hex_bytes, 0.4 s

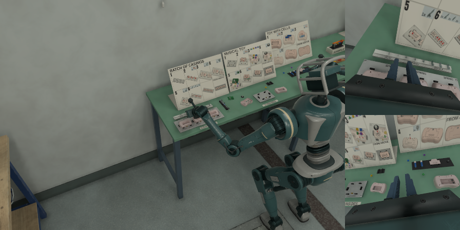R 888 1269 1762, -44 56 70, 85 1 53, 16. L 41 1357 1468, -32 64 70, 91 0 41, 22. Base. Camera 2242, -4 68 73, 100 6 0

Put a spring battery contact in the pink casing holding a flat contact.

800800800800800800DAA8458B3A027EA8DE80ACCC800800800
